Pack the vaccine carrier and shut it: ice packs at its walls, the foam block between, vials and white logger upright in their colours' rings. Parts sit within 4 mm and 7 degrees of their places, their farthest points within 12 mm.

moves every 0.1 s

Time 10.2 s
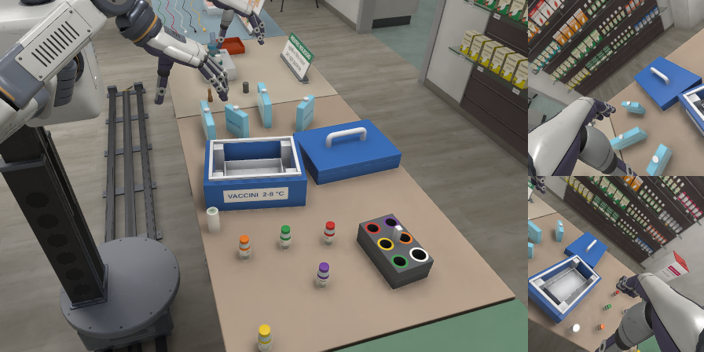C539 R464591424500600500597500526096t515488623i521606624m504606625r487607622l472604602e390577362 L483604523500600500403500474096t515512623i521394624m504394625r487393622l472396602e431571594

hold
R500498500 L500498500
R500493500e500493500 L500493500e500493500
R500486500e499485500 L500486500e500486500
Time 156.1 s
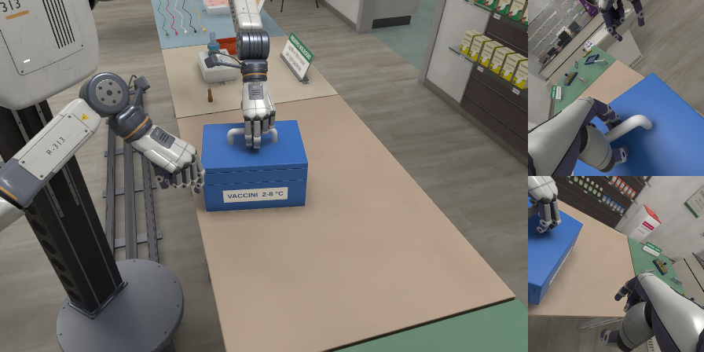C539 R457629403499600500598501481034t515513624i515581626m507544574r490540566l478539559e383606346 L491641461499600500490500600030t514476624i523432625m506430625r490459563l478460558e475559558

Lt502504501i500494501m500498501r500500502
Lm500497501r500500502l501500501
L500510502t502510501i501487500m500491501
L500502502t502513501i501485500m500489501l500501501
L500491503t502514501i501486500m500489501r500501501l500501501
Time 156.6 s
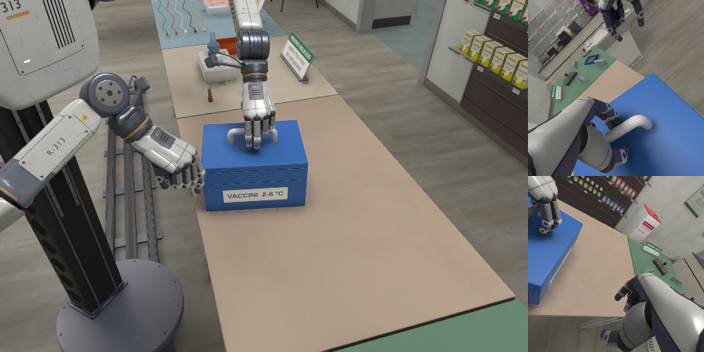C539 R457629403499600500598501481034t515513624i515581626m507544574r490540566l478539559e383606346 L491641461499600500490500600043t515481624i524422625m506425625r490459565l479460559e474559558

L500471504t501511500i500494500m500491501
L499452507t499500500i500503500m500499500
L495445521t499495499i500506500m500504499
L493449533t499494500
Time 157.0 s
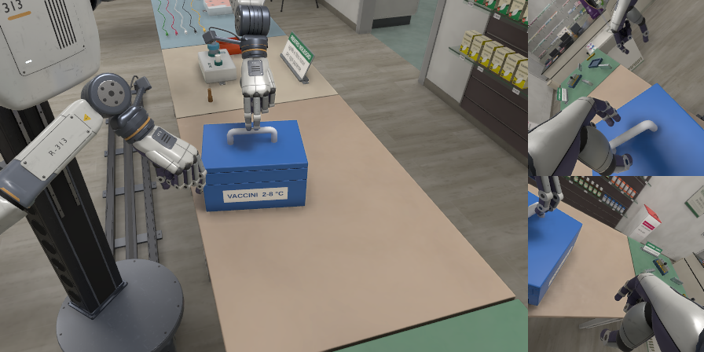C539 R458629403498600500598502481034t515513624i515581626m507544574r490540566l478539559e383606346 L490625465499600500490500599053t515487624i524420625m506419626r490460566l478461560e468556565

L493464533m500503500
L496479525
L499491514
L500498504
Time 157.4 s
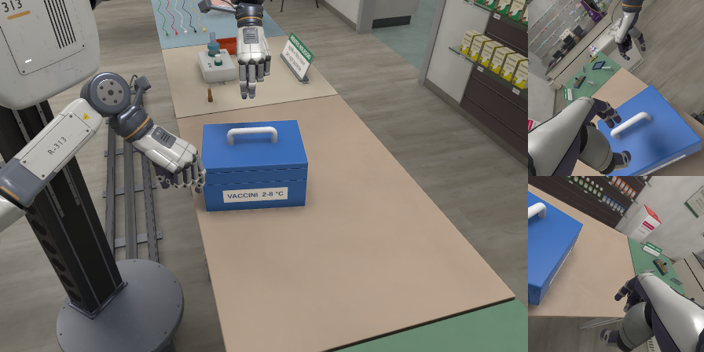C539 R458629403499600500598501481034t515513624i515581626m507544574r490540566l478539559e383606346 L488614476499600500490500599047t515484625i524422625m506422625r490460566l478461560e457556575

hold
hold
hold
hold
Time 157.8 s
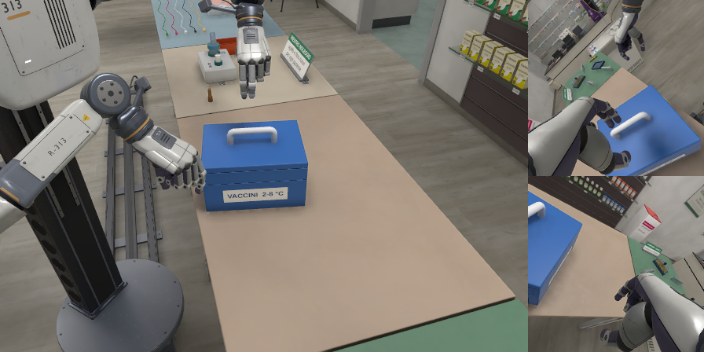C539 R458629403499600500598502481034t515513624i515581626m507544574r490540566l478539559e383606346 L488614476499600500490500600047t515484625i524422625m506422626r490460566l478461560e457556575

hold
hold
hold
hold
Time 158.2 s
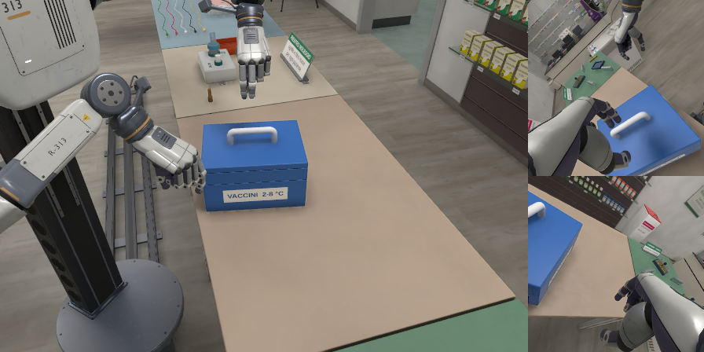C539 R458629403499600500598502481034t515513624i515581626m507544574r490540566l478539559e383606346 L488614476499600500490500599047t515484625i524422625m506422626r490460566l478461560e457556575

hold
hold
hold
hold
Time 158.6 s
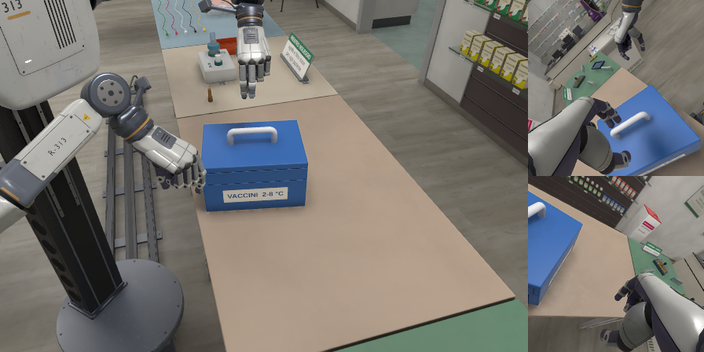C539 R458629403499600500598502481034t515513624i515581626m507544574r490540566l478539559e383606346 L488614476499600500490500599047t515484625i524422625m506422626r490460566l478461560e457556575

hold
hold
hold
hold
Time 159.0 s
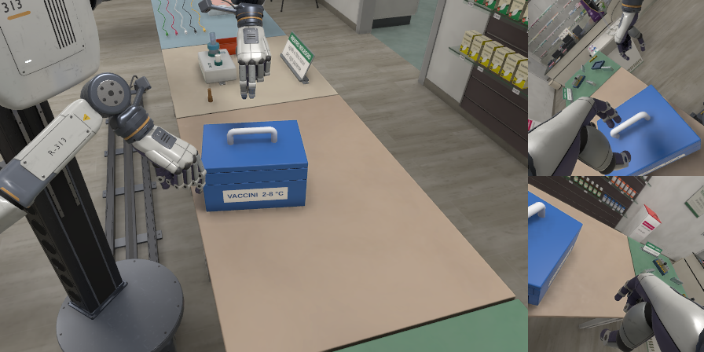C539 R458629403499600500598502481034t515513624i515580626m507544574r490540566l478539559e383606346 L488614476499600500490500599047t515484625i524422625m506422626r490460566l478461560e457556575

done
